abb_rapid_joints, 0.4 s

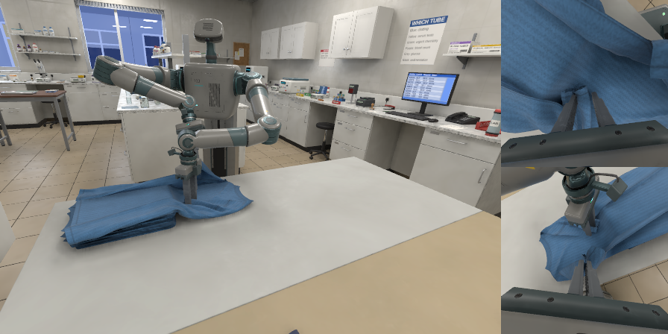R joints 99 12 -116 135 -133 69 -48, 462 52 153, 41 29 -87, 12 -96 -26, 6. L joints 67 24 -81 88 -112 89 -33, 629 95 27, 1 0 -100, -99 12 -1, 37. Torso joints 749. Base. Camera 1466 484 555, -91 -15 -38, -18 98 4
T_ROB_R: MoveAbsJ [99.0,11.8,-115.7,134.6,-133.2,69.1,-48.2], vmax, fine, tool0;
T_ROB_R: g_MoveTo 5.8;
T_ROB_L: MoveAbsJ [66.6,23.5,-80.8,88.3,-111.9,88.6,-33.3], vmax, fine, tool0;
T_ROB_L: g_MoveTo 36.8;
Set_torso [748.6];
Set_base [0.0,0.0,0.0];

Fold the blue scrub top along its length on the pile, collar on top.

T_ROB_R: g_MoveTo 7.3;
T_ROB_L: MoveAbsJ [66.6,23.2,-80.7,87.6,-111.6,88.8,-33.4], vmax, fine, tool0;
T_ROB_L: g_MoveTo 30.8;
Set_base [-0.1,0.2,0.0];
